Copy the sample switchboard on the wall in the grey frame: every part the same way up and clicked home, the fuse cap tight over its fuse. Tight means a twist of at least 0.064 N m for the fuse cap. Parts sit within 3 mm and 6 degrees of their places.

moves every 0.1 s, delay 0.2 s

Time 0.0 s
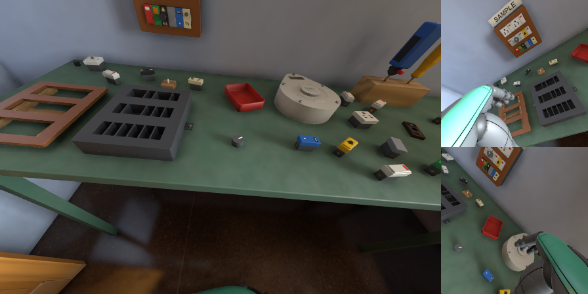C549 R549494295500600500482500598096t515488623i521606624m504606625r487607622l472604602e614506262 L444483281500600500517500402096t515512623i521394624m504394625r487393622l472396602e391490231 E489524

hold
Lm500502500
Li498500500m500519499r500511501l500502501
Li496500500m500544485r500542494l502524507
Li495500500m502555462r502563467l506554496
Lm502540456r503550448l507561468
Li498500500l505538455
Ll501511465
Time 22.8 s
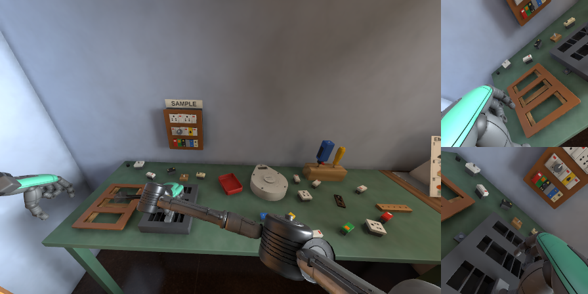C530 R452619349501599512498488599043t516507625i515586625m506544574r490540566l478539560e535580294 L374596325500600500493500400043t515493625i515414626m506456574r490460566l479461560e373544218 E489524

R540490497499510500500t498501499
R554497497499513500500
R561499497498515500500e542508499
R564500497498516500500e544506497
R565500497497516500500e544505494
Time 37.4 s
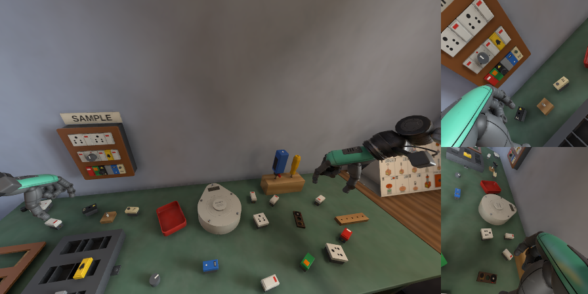C530 R586578338500600500412500548043t515507625i515587625m506544574r490540566l478539559e626526248 L374596325500600500493500400043t515493625i515414626m506456574r490460566l479461560e373544219 E489524

hold
hold
hold
hold
hold
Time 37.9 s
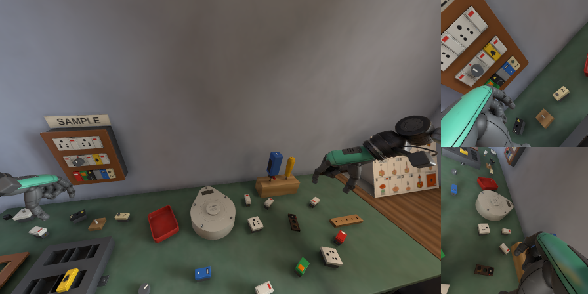C529 R586578338500600501412500548043t515507625i515587625m506544574r490540566l478539559e626526248 L375596325500600500493500400043t515493625i515414626m506456574r490460566l479461560e373544219 E489523

hold
hold
hold
hold
hold
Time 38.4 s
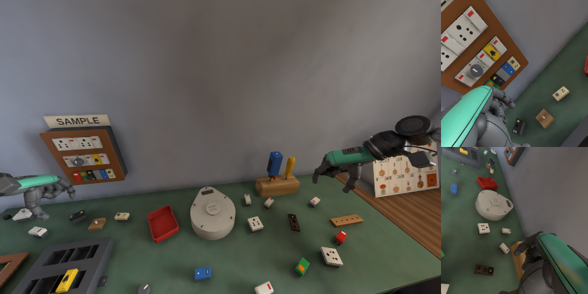C529 R586578338500600500412500548043t515507625i515587625m506544574r490540566l478539559e625526248 L374596325500600500493500400043t515493625i515414626m506456574r490460566l479461560e373544218 E489524

E508511
E524533
E539554
E543559
E532543
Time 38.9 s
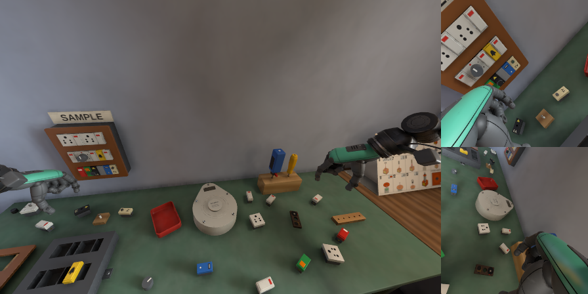C533 R591577334500600500415500553043t515507625i515587625m506544574r490540566l478539559e626525242 L379595332500600500488500401043t515493625i515414626m506456574r490460566l479461560e372542225 E492527

hold
hold
hold
hold
hold
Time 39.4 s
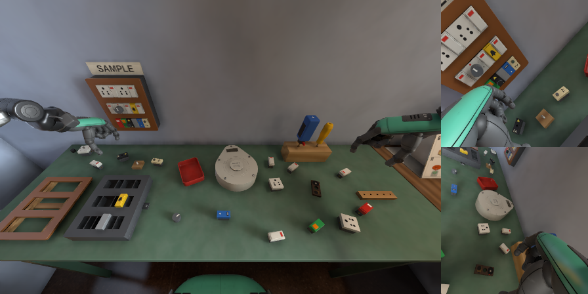C544 R604573323500600500423500564043t515507625i515587625m506544574r490540566l478539559e627521227 L394591349500600500475500403043t515493625i515414626m506456574r490460566l479461560e373538244 E500538

hold
L498500500500498500500
L494500501500494500500
L486500502500484500500
L477500504500474500500
L470500505499465500500
L465502507499460501500
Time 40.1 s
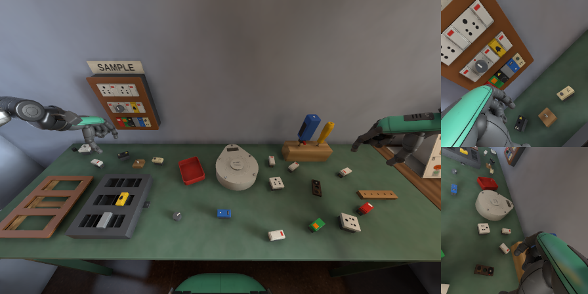C544 R604573323500600500423500564043t515507625i515587625m506544574r490540566l478539559e627521227 L390591349500600500490500400043t515493625i515414626m506456574r490460566l479461560e373538243 E500538

L463509508500457501500
L462518508500456501500
L462529507499456501500
L463537507499457501500
L467538506499462501500
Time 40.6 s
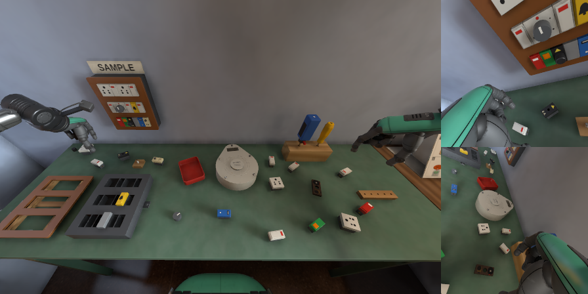C544 R604573323500600500423500564043t515507625i515587625m506544574r490540566l478539559e627521227 L372596353501600500560500420043t515493625i515414626m506456574r490460566l479461560e375542250 E500538

L473533505500468501500e515513528
L482522503500479501500
L491511501500489501500
L497505499500495501500
hold
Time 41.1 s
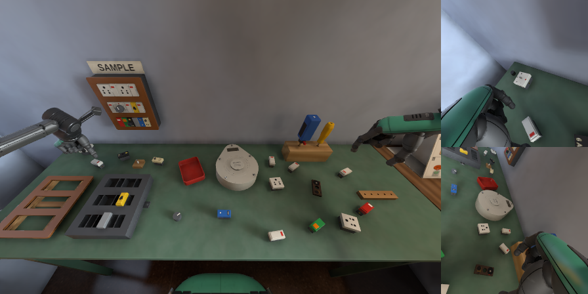C544 R604573323500600500423500564043t515507625i515587625m506544574r490540566l478539559e627521227 L358612355501600500593500463043t515493625i515414626m506456574r490460566l479461560e381548261 E500538

L500500500
hold
L500500500
L501506500
L501512499499499499500
L501519499
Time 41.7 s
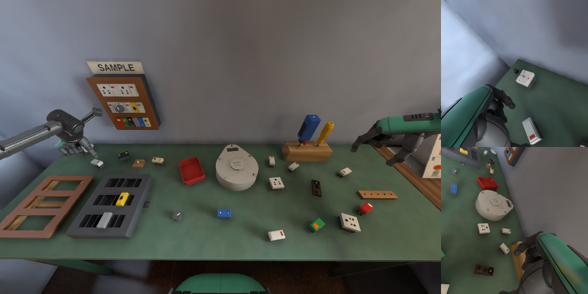C544 R604573323500600500423500564043t515507625i515587625m506544574r490540566l478539559e627521227 L357613355500600500594500465043t515493625i515414626m506456574r490460566l479461560e381548262 E500538

L501522500500499500500
L501521500
L501517500
L500512499
L500507500
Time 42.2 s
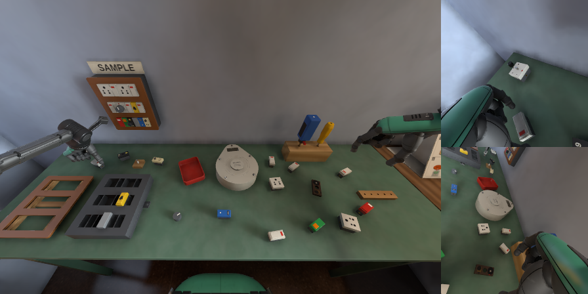C544 R604573323500600500423500564043t515507625i515587625m506544574r490540566l478539559e627521227 L358623355500600499594500466043t515493625i515414626m506456574r490460566l479461560e383552264 E500538

hold
hold
hold
L500500499t500496500i500504500
hold
hold
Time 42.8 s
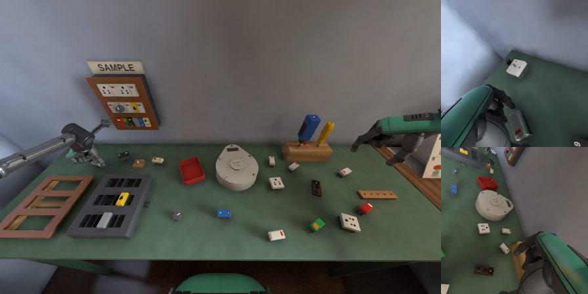C544 R604573323500600500423500564043t515507625i515587625m506544574r490540566l478539559e627521227 L358625355500600500594500466042t515492625i515414626m506456574r490460566l479461560e384553264 E500538

Lt500497500i500504500
Lt500497500i500504500
Lt500497500i500504500
Lt500497500i500505500
Lt500496500i500505500
Lt500496500i500506500
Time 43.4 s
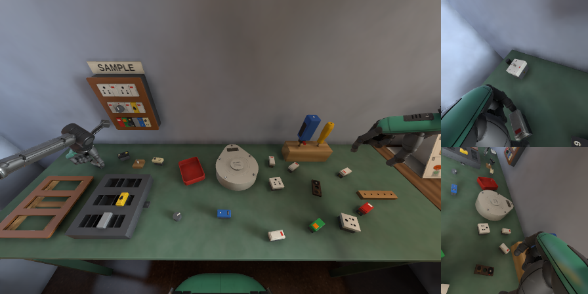C544 R604573323500600500423500564043t515507625i515587625m506544574r490540566l478539559e627521227 L358625355500600500594500466032t515486625i515421626m506456574r490460566l479461560e384553264 E500538

Lt500496500i500506500
L500496500t500500499i500502500
L500491500t500492499i500508498m500500499r500500499l500500499
L501479499500501500500t501483497i501516496m500500497r500500497l500500497
L502467498500504500500t501477495i502521494l501500497
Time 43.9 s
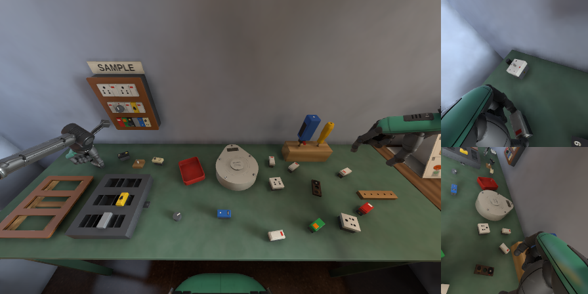C544 R604573323500600500423500564043t515507625i515587625m506544574r490540566l478539559e627521227 L358624355500600500594500466028t515484624i515426626m506456574r490460566l479461560e383552264 E500538

L505460496500512500500m500500497r500500497
L510461492500522500500t502477495i503522494m500500497r500500497l501499498
L515471488500533499500m500500497l501500498
L519482486500541499500m500500497r500500497l500500498
L521493484500545499500m500500497r500500497l500500498
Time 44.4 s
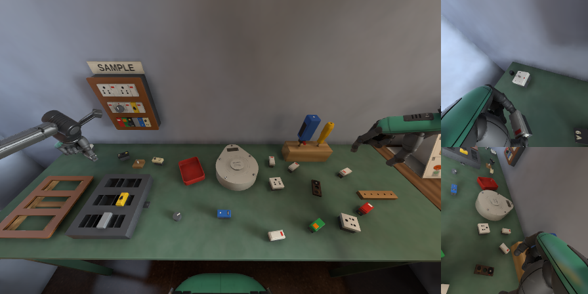C544 R604573323500600500423500564043t515507625i515587625m506544574r490540566l478539559e627521227 L361607352499600500584500446025t515482624i515428625m506456569r490460562l479460556e376545253 E500538

L522497483501546499500
L521499483501546499500m500500497r499499497l500499498
L521499484501546499500
L521500484501545499500
L520500485501544498500t501477495m500499498r500499499l500499499
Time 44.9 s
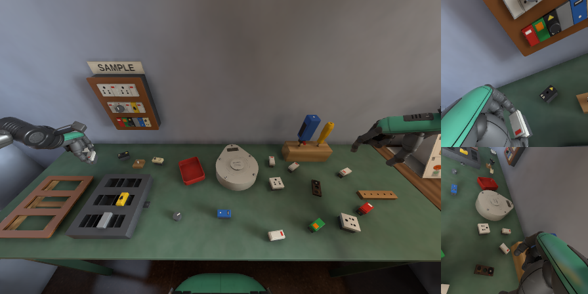C544 R604573323500600500423500564043t515507625i515587625m506544574r490540566l478539559e627521227 L372604344499600499519499402025t515482624i515428625m506456565r490459558l479460553e372538238 E500538

L520500485501545498500
L521499484501546499500
L522499484501546499500r500499499
L522500484500546499500
L522500484500546499500e504507521
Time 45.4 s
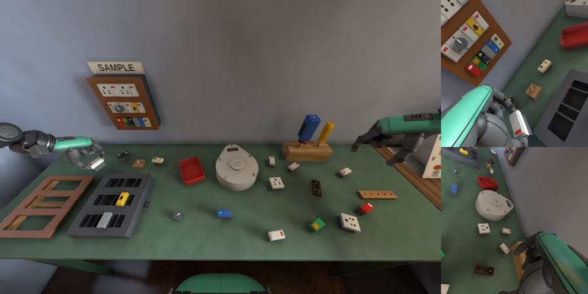C544 R604573323500600500423500564043t515507625i515587625m506544574r490540566l478539559e627521227 L384604335499600500436499424025t514482624i515428625m506455562r490458556l478459551e372538238 E500538

L522500484500546499500
L521499484500546499500
L522501483499547499500
L521500483499547500500
L522500484499546500500
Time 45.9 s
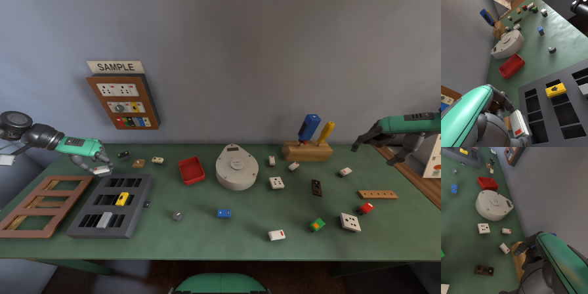C544 R604573323500600500423500564043t515507625i515587625m506544574r490540566l478539559e627521227 L394604327500600501401500487025t514482624i515428625m506455562r490458556l478459551e374542248 E500538

L522500484499546500500
L522500484499546500500e510503521
L522500484500546500500
L522500484500546500500
L521500483499546500500
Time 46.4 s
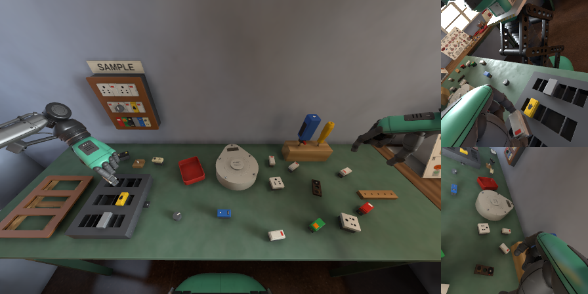C544 R604573323500600500423500564043t515507625i515587625m506544574r490540566l478539559e627521227 L406604319500600500424500565025t514482624i515428625m506455562r490458556l478459551e379545259 E500538

L520500484499544500500
L518502487499537500500
L514505490500529500500
L508508494500517500500
L503509497499508500500
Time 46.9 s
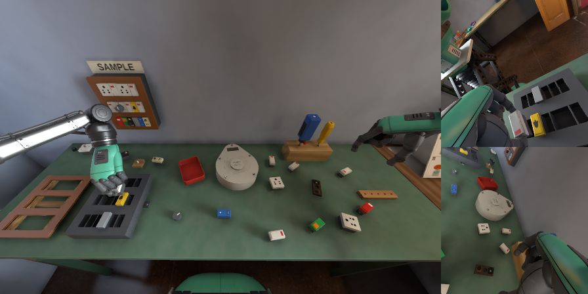C544 R604573323500600500423500564043t515507625i515587625m506544574r490540566l478539559e627521227 L416604312500600500488500599025t514482624i515428625m506455562r490458556l478459551e382547265 E500538

L501506499
hold
hold
hold
L500509499501499502500
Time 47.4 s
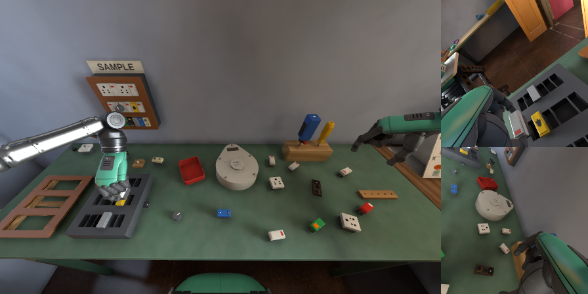C544 R604573323500600500423500564043t515507625i515587625m506544574r490540566l478539559e627521227 L418607310501600499500501600025t514482624i515428625m506455562r490458556l478459551e383548265 E500538

L500517498503499503500
L500517498e500501499
L500511499
L500508500
L500507500
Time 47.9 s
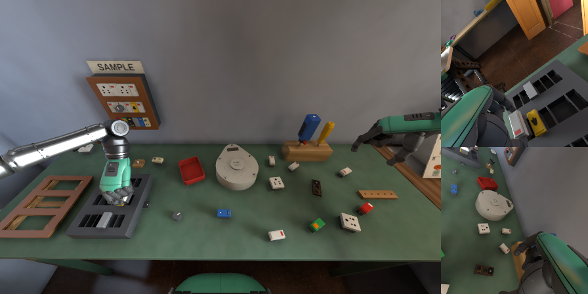C544 R604573323500600500423500564043t515507625i515587625m506544574r490540566l478539559e627521227 L417614310498600502499498600025t514482624i515428625m506455562r490458556l478459551e383549265 E500538

L500505500
L500505500
L500505500
L500505500
hold
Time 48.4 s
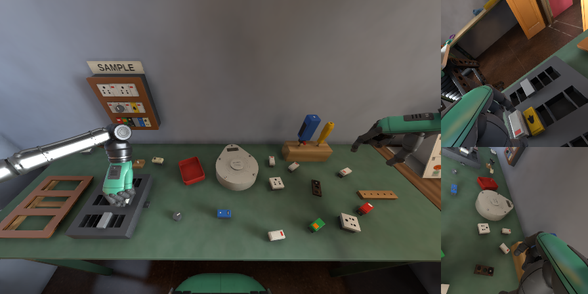C544 R604573323500600500423500564043t515507625i515587625m506544574r490540566l478539559e627521227 L417617310498600502499498600025t514482624i515428625m506455562r490458556l478459551e384550266 E500538

hold
L500500500
hold
L500501500t501483497i502517496
L500503500t501494499i501506499
L500505500t500501500i500499500
L500505500500501501500t500501500i500499500
Lt500502500i500498500
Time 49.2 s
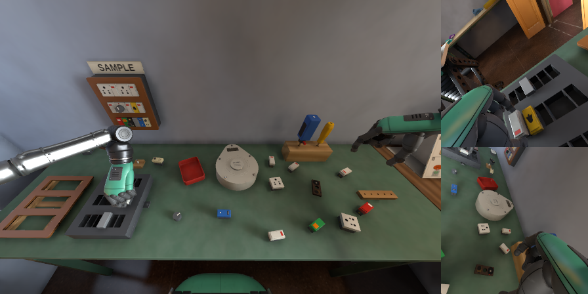C544 R604573323500600500423500564043t515507625i515587625m506544574r490540566l478539559e627521227 L417618310498600502499498600026t515483624i515427625m506455562r490458556l478459551e384551266 E500538

L500495499t500502500i500498500
L500488498t500505500i500494500m500500502r500501501l500501501
L499482493497499500500t500505500i500493500m500501506r500503503l500501504
L499482487494499500500t500503500m500502507r500502506l500501503
L500488483491499500500t501500500m500501507l501501506
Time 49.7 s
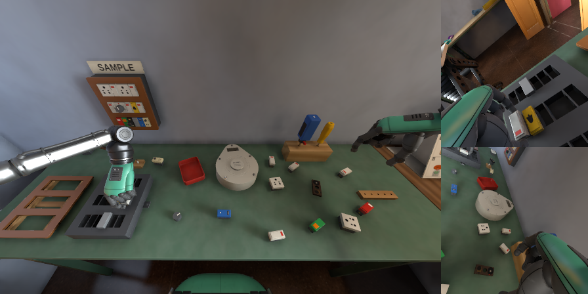C544 R604573323500600500423500564043t515507625i515587625m506544574r490540566l478539559e627521227 L417616310497600502500498600034t514487624i515422625m506455564r490458557l478459552e383550265 E500538

L500495481490499500500m500500506r500500503
L499501486493499500500r500500502l501501504
L499504494497500500500r500500502
L500507498r500500502
L501510499m500500501r500500502
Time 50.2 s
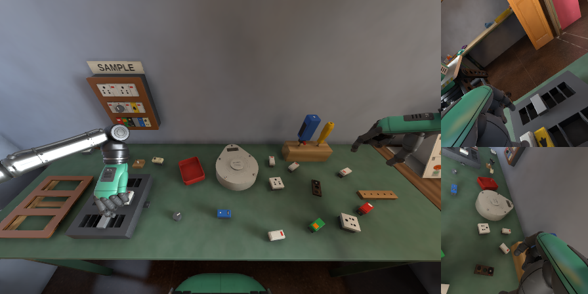C544 R604573323500600500423500564043t515507625i515587625m506544574r490540566l478539559e627521227 L417612301497599489498511599036t515488624i515418625m506457573r490460563l479461559e383550264 E500538

L500511500t499500500r500500502
L500511500
L500511499t497501500
L500510499t497501501
hold
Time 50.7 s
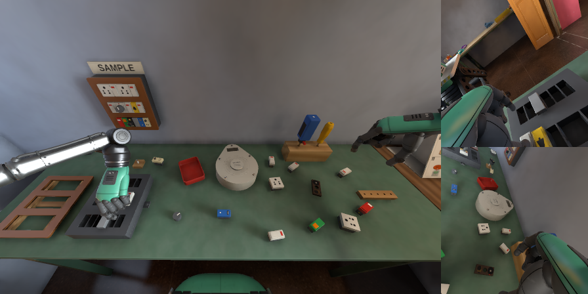C544 R604573323500600500423500564043t515507625i515587625m506544574r490540566l478539559e627521227 L417616302497599489498511599035t517488624i515418625m506457574r490460566l479461559e383551264 E500538

hold
Lt496501500
Lt496501500
Lt495504500i500497500
L500504499t495507500i500495500
L500498500497500499500t495508500
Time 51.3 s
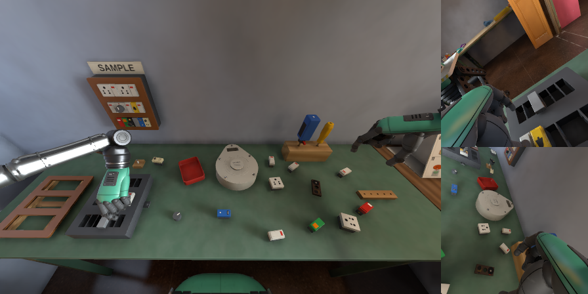C544 R604573323500600500423500564043t515507625i515587625m506544574r490540566l478539559e627521227 L417616302497599490498510600035t516488624i515418625m506457574r490460566l479461559e382551264 E500538

L499489503498498499500t495508500
L497480508499494499500t498505500
L490482516500484498500t502499500e498491500
L484490526501474496500t503497500
L479496536503466496500t503497500
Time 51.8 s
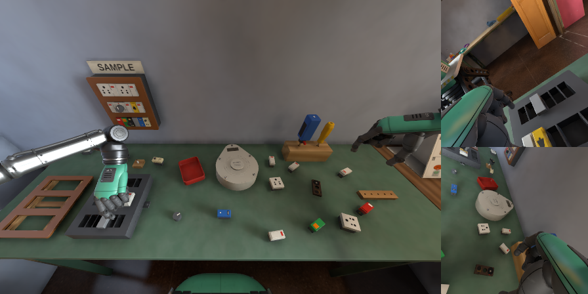C544 R604573323500600500423500564043t515507625i515587625m506544574r490540566l478539559e627521227 L416611303499599489492511599046t512496624i515413625m506457574r490460566l479461559e382549263 E500538

L476499541504461496500
L475500543505458496500
L474500544506457497500
L475500544507456498500
L476500544508456499500e498497498
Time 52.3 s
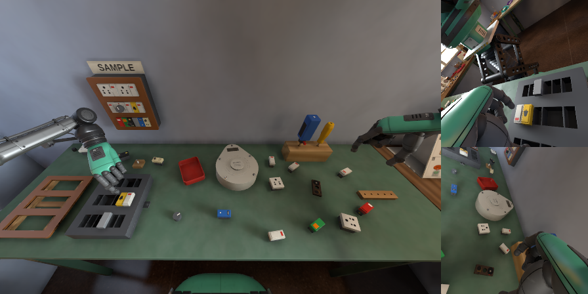C544 R604573323500600500423500564043t515507625i515587625m506544574r490540566l478539559e627521227 L405609323511599498433509573043t515493624i515413625m506457574r490460566l479461559e383549265 E500538

L476500544508457501500
L475499544507457502500
L476501544506457502500
L478502545507457503500
L482508543506462504500
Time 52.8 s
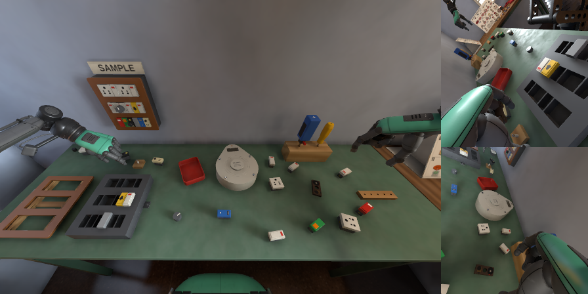C544 R605573323500600500423500564043t515507625i515587625m506544574r490540566l478539559e627521227 L391609347504599517400503505043t515493624i515413625m506457574r490460566l479461559e383549265 E500538

L486514539505468504500
L492515528504479503500
L497511516502489502500
L499506507
L500502502501499501500
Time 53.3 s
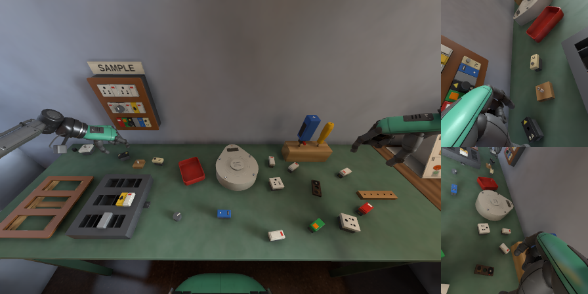C544 R604573323500600500423500564043t515507625i515587625m506544574r490540566l478539559e627521227 L382614365488597522412500452043t515493624i515413625m506457574r490460566l479461559e386552268 E500538

hold
hold
L499510502t500498500i500503500e503501504
L498519503500501499500t500496500i500505500e509505509
L499524503i500505500
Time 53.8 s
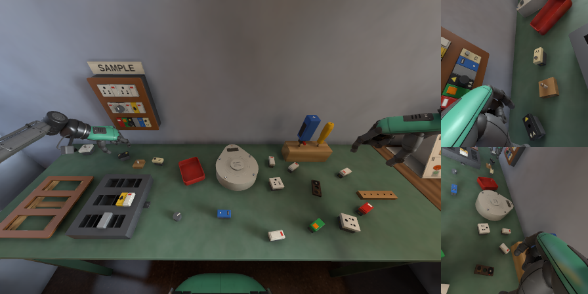C544 R604573323500600500423500564043t515507625i515587625m506544574r490540566l478539559e627521227 L382616366487597523413500451043t515493624i515413625m506457574r490460566l479461559e386552269 E500538

L499522502t500496500i500505500
L500516501t500496500i500505500
L500508500i500505500
Lt500497500i500505500
L499501500t500496500i500505500
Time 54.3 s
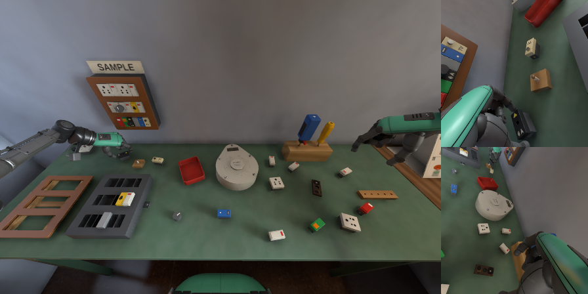C544 R604573323500600500423500564043t515507625i515587625m506544574r490540566l478539559e627521227 L382626367488597522413500451033t515488624i515421625m506457574r490460566l479461559e391556273 E500538

Lt500496500i500505500
Lt500496500i500505500
Lt500499500i500501500
L500499499t501492499i501508499m500500499r500499499l500500499
L500497499t501483497i502516496m500500497r500500497l500500497
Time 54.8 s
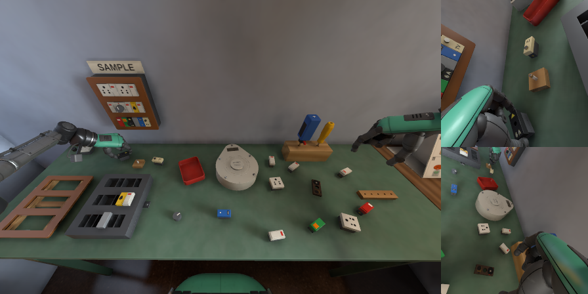C544 R604573323500600500423500564043t515507625i515587625m506544574r490540566l478539559e627521227 L382626367488597522413500451028t515484625i515427626m506457574r490460566l479461559e391556273 E500538

L500493499t502478495i503522494
L499482496m500500497r500500497l501500497
L498472490t502477495i503522494m500500497r500500497l501499498
L497463480t501478495m500500497r500500497l501499498
L498460471500500500500m500500497r500500497l500500498
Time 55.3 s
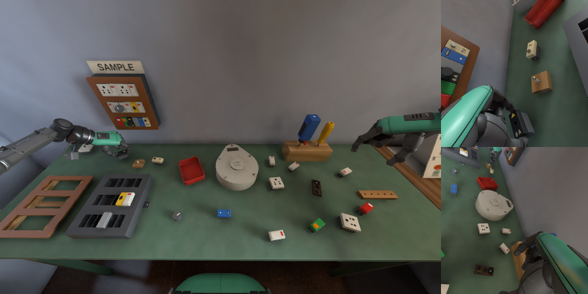C544 R604573323500600500423500564043t515507625i515587625m506544574r490540566l478539559e627521226 L381619365488597523413500451025t515482624i515428625m506457570r490460562l479461556e387553268 E500538

L500465467m500500497r500500497l500500498
L502475468
L502487477m500500497r500499498l500499498
L501495488
L500499496
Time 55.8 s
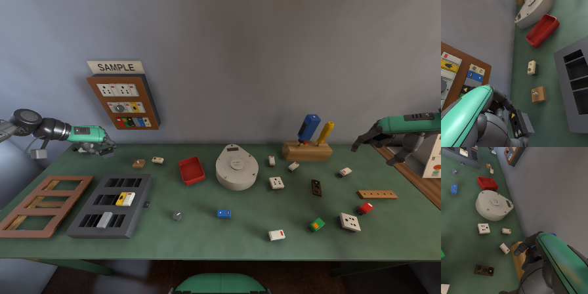C544 R604573323500600500423500564043t515507625i515587625m506544574r490540566l478539559e627521227 L382604351487596523413500451025t515482624i516428625m506457566r491460558l479460553e375544250 E500538

L500500499t502478495m500499498r499499499l500499499
hold
hold
Lm500499499r500498499 B500498500
B500492500
B500482500
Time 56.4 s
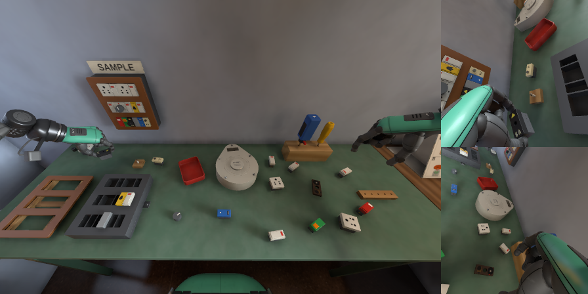C544 R604573323500600500423500564043t515507625i515587625m506544574r490540566l478539559e627521227 L382604350488597523413500451025t515482624i516428625m506456563r490459556l478459551e375544249 E500538

B500473500
B500464500
B499457500
B499451500
B499446500
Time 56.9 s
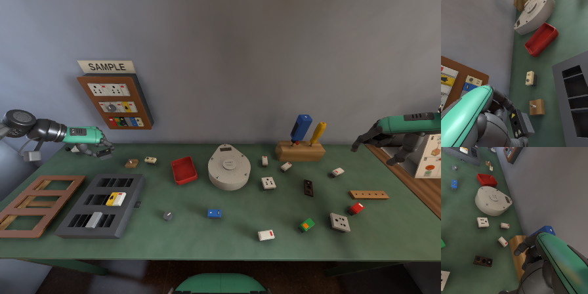C544 R605573323500600500423500564043t515507625i515587625m506544574r490540566l478539559e630521227 L382604350488597523413500451026t515482624i516428625m506455562r490457556l478459551e378544249 E500538

B500442500
B499441500
B499441500
B499442500
B500445500
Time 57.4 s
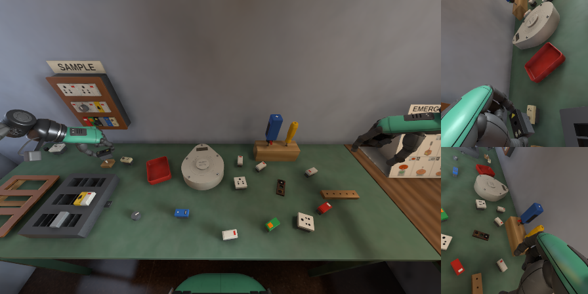C544 R604573323500600500423500564043t515507625i515587625m506544574r490540566l478539559e630521226 L382604350488597523413500451026t515482624i516428625m506455562r490457556l478459551e378544249 E500538

B500450499
B500456499
B499463500
Lt503478495 B499471500
B500481500
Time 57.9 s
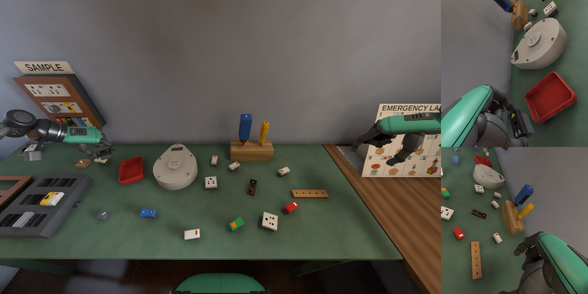C544 R604573323500600500423500564043t515507625i515587625m506544574r490540566l478539559e628521226 L382604350487597523413500451026t515482624i516428625m506455562r490457556l478459551e376544249 E500538

B500490500
hold
hold
hold
hold
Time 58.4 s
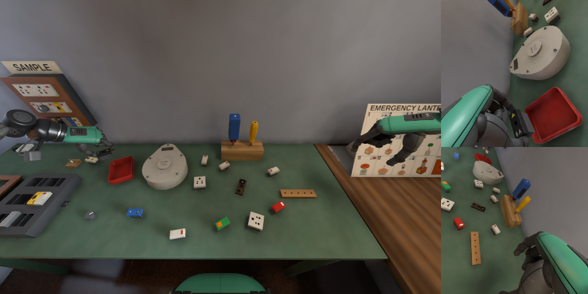C544 R604573323500600500423500564043t515507625i515587625m506544574r490540566l478539559e627521227 L382604350487597523413500451026t516482624i516428625m506455562r490457556l478459551e375544249 E500538

hold
hold
hold
L496500497500498500500
L492500492500496500500
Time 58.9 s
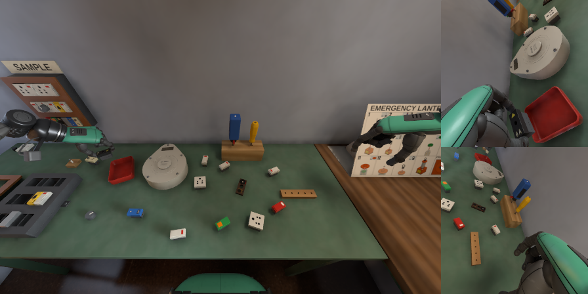C544 R604573323500600500423500564043t515507625i515587625m506544574r490540566l478539559e627521227 L382604350488597523413500451026t516482624i516428625m506455562r490457556l478459551e375544249 E500538

L480500480500489500500
L469499469500483500500
L458499460500478500500
L453500455500475499500
L451501453500473499500
